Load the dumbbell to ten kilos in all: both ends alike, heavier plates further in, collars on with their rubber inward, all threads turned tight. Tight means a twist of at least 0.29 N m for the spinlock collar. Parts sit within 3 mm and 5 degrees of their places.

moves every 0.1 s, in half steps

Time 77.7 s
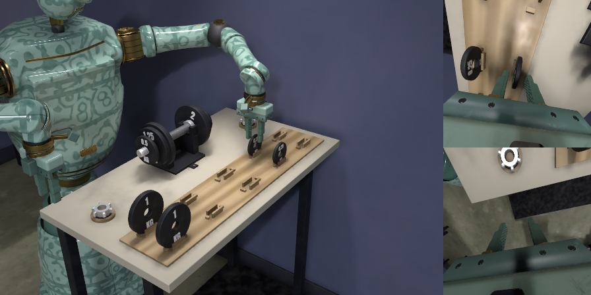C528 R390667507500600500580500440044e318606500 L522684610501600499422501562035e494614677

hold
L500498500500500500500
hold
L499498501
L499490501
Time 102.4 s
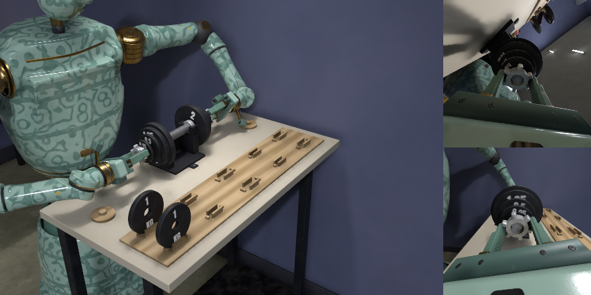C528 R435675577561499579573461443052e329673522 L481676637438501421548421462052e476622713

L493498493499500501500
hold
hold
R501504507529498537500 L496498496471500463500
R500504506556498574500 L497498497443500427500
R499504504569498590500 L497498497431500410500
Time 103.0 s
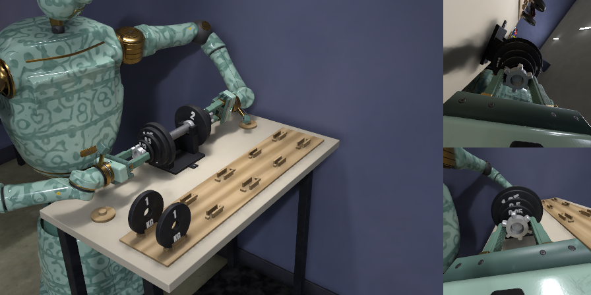C528 R435674578561499579579493439052e330672520 L481676637438500421526406480052e476622712

R499504504569498590500 L497498497430500409500
R497504506570498591500e510472476 L497498497430500406500
R497504506570498591500 L497498497431500407500
R497504506572498593500 L497498497431502407500
R497504506570498591500 L497498497431500407500
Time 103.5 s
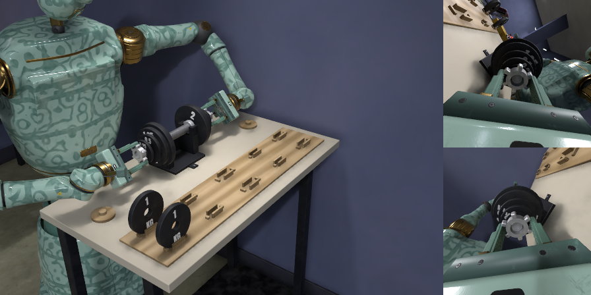C528 R435674578562499578538588471052e332665515 L481676637438499421443431545052e477622712

R497504506572498593500 L499498496430500406500
R497504506567498586500 L500498497437500413500
R496504504544498555500 L500498497460500444500
R496504504519498521500 L499498499484500476500
hold
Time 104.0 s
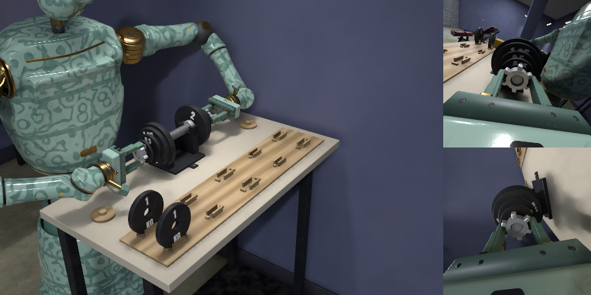C528 R435674578562499579491599508052e334660511 L480676636438499421422486561051e477622712

hold
L499498501500500500500
hold
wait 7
R497502503500500500518 L499498499500500500518
R497502503497500494500 L499498499504500504500
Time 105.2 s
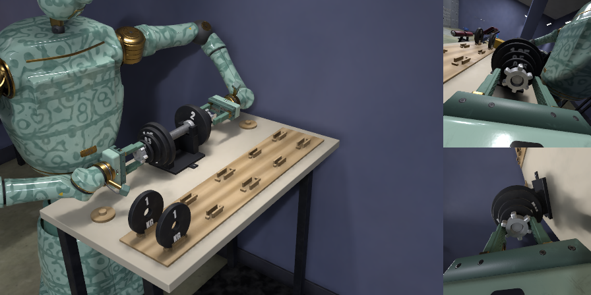C528 R435674578562499579491599508052e334660511 L480676636438499421422486561068e477622712

R497502503480498472500 L500498500521500527500
R497502503460500447500 L499500501540500553500
R497502503443500424500 L499500501557500576500
R500500503431500410500 L499500501567500589500
R500500500426500404500 L499500501572498596500
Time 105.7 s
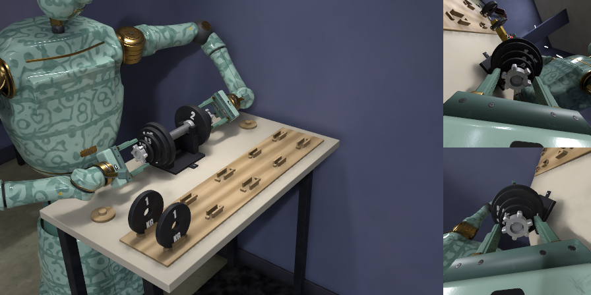C528 R435675578561499579548580464070e332665515 L480676636438500421451422539069e477622712

R500500500428500404500 L499500501573498597500
R499500501427500403500 L500498500573500597500
R500498500427500403500e495522520 L500498500573500597500
R500498500427500403500 L499498499573500597500
R500500500431500410500 L497500500567500591500
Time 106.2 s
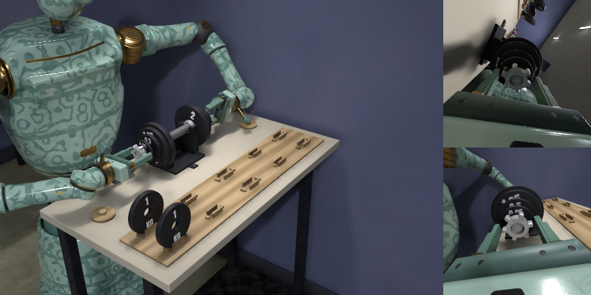C528 R435675578561499579578481440070e331672521 L480675636438500421534409474069e477622712

R499500501457500444500 L499500501543500559500
R499498501484500479500
L500500500503500503500
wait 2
R500500500 L499498501
hold
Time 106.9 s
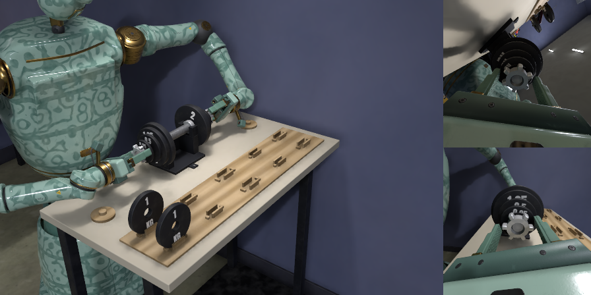C528 R435675578561499579573461444070e330674523 L480676636438499421548421463069e477622712

R500500500500500500460 L499500501501500499460
R500500500501502501460 L499500501500500497460
R497502500511500517460 L499500501489500483460
R497502500530500541490 L497498500470500459460
R499502501550500566490 L497498500451500435460
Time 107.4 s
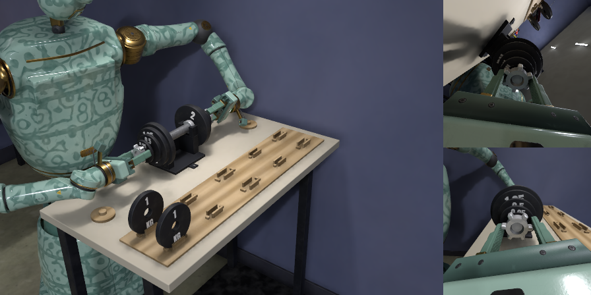C528 R436675578561499579577477440059e330673522 L480676636438500421537412471052e477622712

R499502501564500583490 L497498500437500416460
R499502501572500593500e505472474 L497498500430502406500
R499502501573500597500 L497498500428502402500
R499502501574500598500 L497498500427502400500
R497502500574498598500 L497500500427502400500
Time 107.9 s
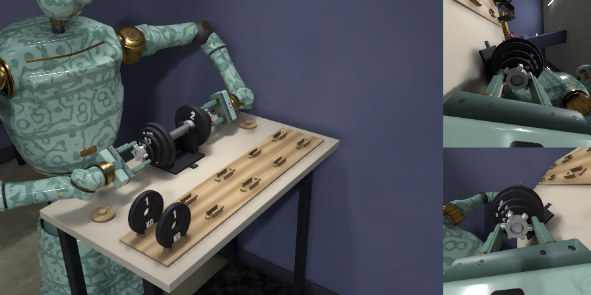C528 R436675579562499579555572458059e332667516 L480676636438500421459415532052e477622712

R497502500576498600500 L497498500427500400500
R497502500574500598500 L497498500428500402500
R497502500559500577500 L497498500444500423500
R497502500530500538500 L497498500473500459500
R497502500509500511500
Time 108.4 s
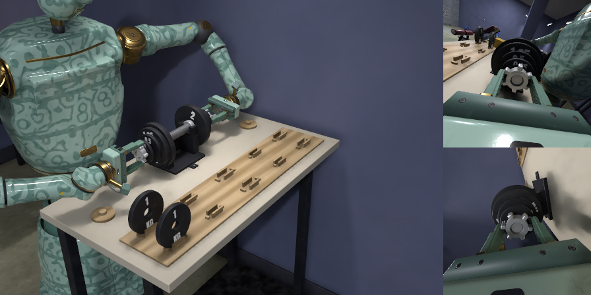C528 R436674579562499579492599508059e335661512 L480676636439500421422486561052e477622712

hold
hold
hold
R497498500 L497498500500500500500
hold
hold
hold
L499498501500500500500
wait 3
R497500500499500499511 L497498500501500501518
R499502499496500493500 L497498500506500506500
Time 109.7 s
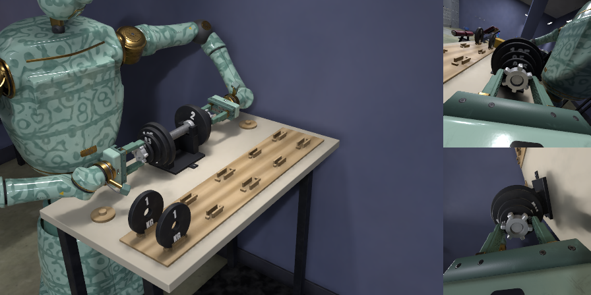C528 R436675579562499579491599508070e335661512 L480676636439500421422486561069e477622712

R499502499479500473500 L499498501521500527500
R500500500460500449500 L500500500540500553500
R500498500444500426500 L500500500557498576500
R499500501431500410500 L499500501569498590500
R499500501426500404500 L499498501572498596500
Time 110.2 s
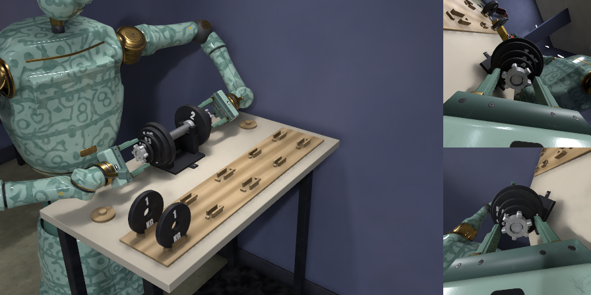C528 R436675579562499579547580464070e332666515 L480676636439501421450422538070e476621712

R500498500426500404500 L499500501572498598500
R500498500427500403500 L500500500573498600500
R500500500427500403500e495522520 L499498499573498597500
R500500500426500404500 L497498500573498597500
R500498500430500412500 L499498501567498591500
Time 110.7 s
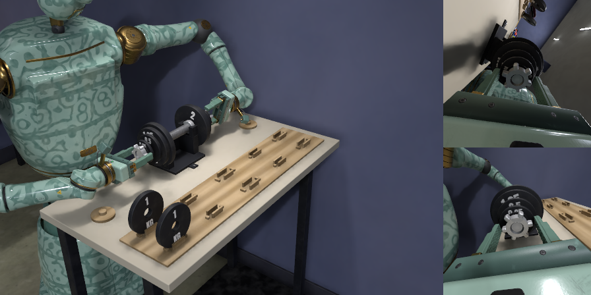C528 R436675578562500579577482439070e331673521 L480676636439501421533409474070e477621712

R499498501457500444500 L500500500543500559500
R499500501484500479500 L500500500
R500500500
R500500500500500500500
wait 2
R499498501501500501460 L500498500500500500460
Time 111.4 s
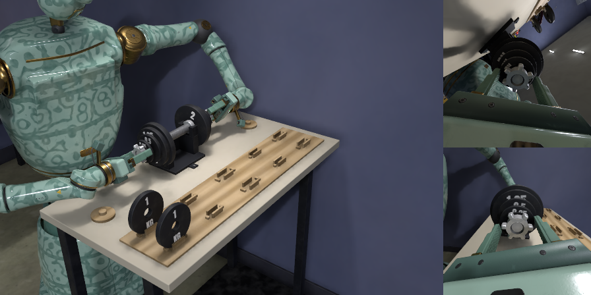C528 R436675578562499579572461443070e330674523 L480676636438500421548421462070e477621712

R499498501506500506460 L500498500497500494460
R499498501521498527460 L500498500480500472460
R499498501541498552490 L500498500460500447460
R499498501559500574490 L500498500443502424460
R499498501567500589490 L499498499433502409500
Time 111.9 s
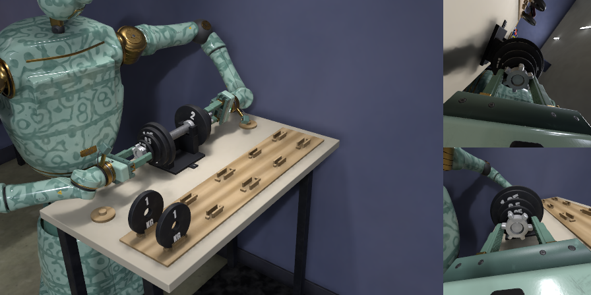C528 R436675579562499579579505438059e331672521 L480676636439500421517402486054e477621712

R499498501573498594500 L499498499428502404500
R499498501574500596500 L497500500428502402460
R499500501574498596500e511468474 L499500499428502402460
R499500501574498596500 L499500499428502402460
R499500501576498597500 L499500499428500402500
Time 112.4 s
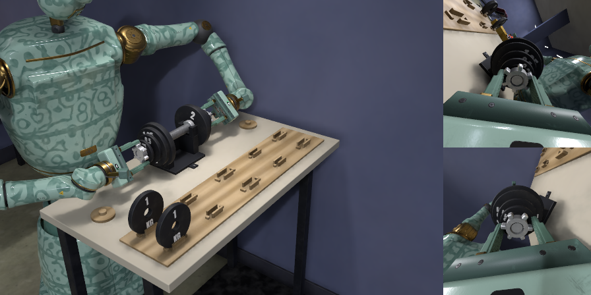C528 R436675579562499579533591476059e333665515 L480676636438500421439437548052e477622712

R499500501569498590500 L500500500433500409500
R497500500543500556500 L500500500457500441500
R497500500516500521500
L500500500499500496500
hold
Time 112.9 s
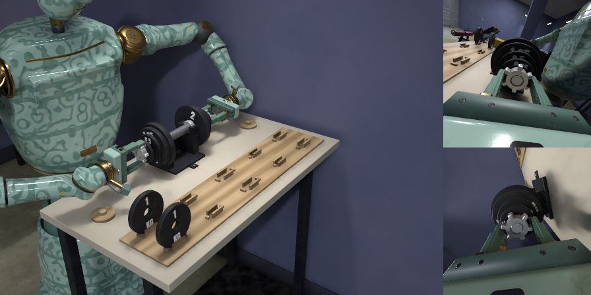C528 R436674579562499579490599509059e335661512 L480676635439500421422487561052e477622712

R500500500500500500500
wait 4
R499500499499500499511 L500500500503500500518
R497500500494500492500 L500500500506500506500
R497500500479500470500 L499498501521500527500
R499498501460500447500 L497498500539500552500
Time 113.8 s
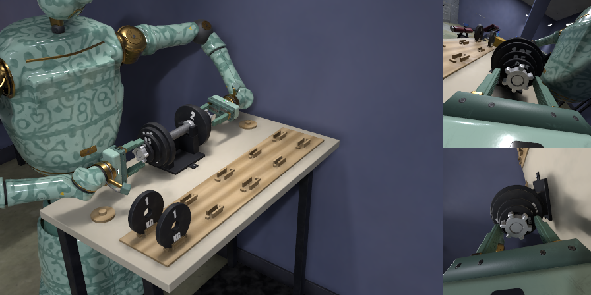C528 R436675579562499579499600502070e334662513 L480676635438500421423476560070e477621712

R500498500441500426500 L499498501556500574500
R500498500431500413500 L499500501567498589500
R500498500427500406500 L499500501573498597500
R499500501427500403500 L497498500573498597500
R500500500427500403500 L500498500573498597500
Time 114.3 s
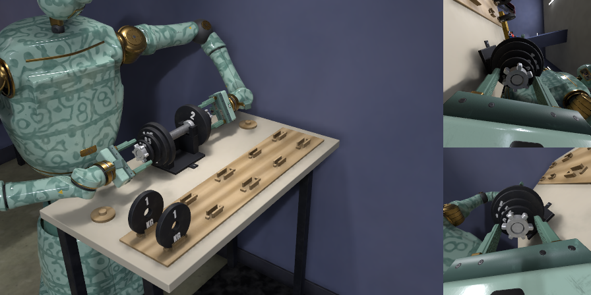C528 R436674579562499579566556449070e332670518 L479676636439500421474405520070e477621712

R500498500427500406500e496520518 L500498500573498597500
R500498500426500404500 L499500501573498597500
R500498503430500409500 L499500501567500591500
R500500503457500444500 L500498500543500559500
R500500500484500479500
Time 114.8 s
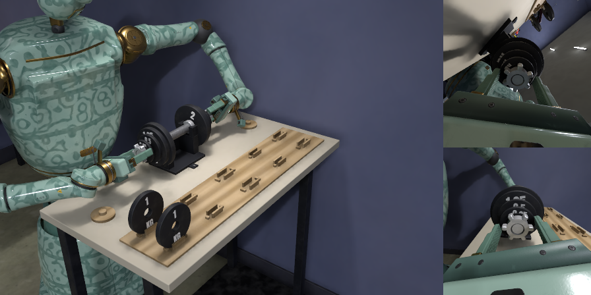C528 R436674579562499579573463443070e331675523 L479676636438500421547420463070e477621712

hold
hold
R499498501501500501460 L499500501500500497460
R499498501504500507460 L497500500496500493460
R497498500523500528460 L499500499480500472460
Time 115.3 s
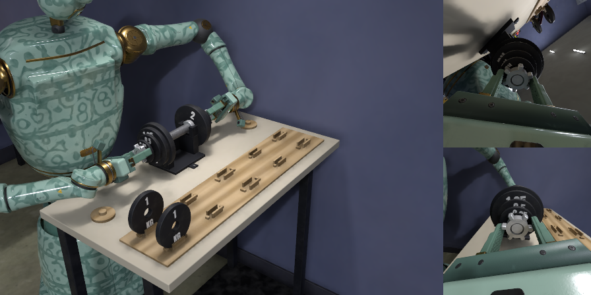C528 R436674579562499579573463443059e331675523 L480676636439501421546419463052e477621712

R497498500541500552490 L497500500461502448460
R499500501557498576490 L497500500443502424460
R499500501569498590490e508474474 L497500500433502409460
R499500501574500596500 L497500500427502403500
R499500501574500596500 L497500500427502403500
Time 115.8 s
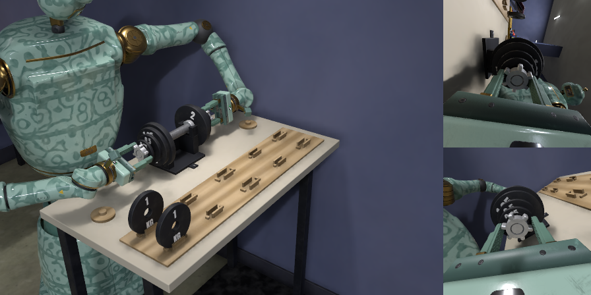C528 R436674579562499579574537443059e332670519 L479676635438500421491401507052e477621712

R496500501573498597500 L497500500428502402500
R496500501574498596500 L497500500428502402500
R496498501574498596500 L497500500428502402500
R496498501569498590500 L497500500433502409500
R497498500544498558500 L497500500457502441500
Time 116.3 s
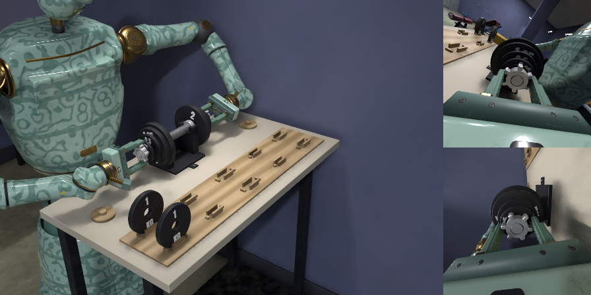C528 R437674579562499579500600501059e335663513 L479676635439500421424475559052e477621712

R497498500517500522500
L497500500499502496500
hold
R497498500499498499511 L497500500501502499518
hold
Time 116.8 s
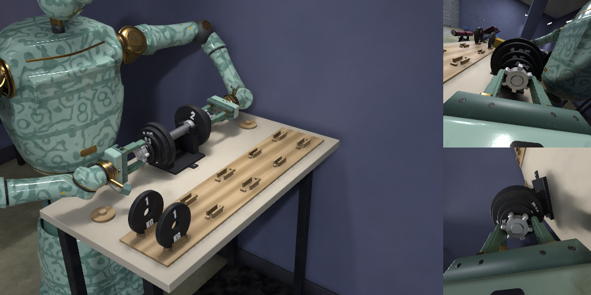C528 R437674580561499579490599509067e335662513 L479676635439500421422487561056e477621712

R497498500499500496500 L497500500503500500500
R500500500484500479500 L500498500514500520500
R500500500466500455500 L500500500534500545500
R500500500447500431500 L500500500553500569500
R499500501434500413500 L499498501566498587500
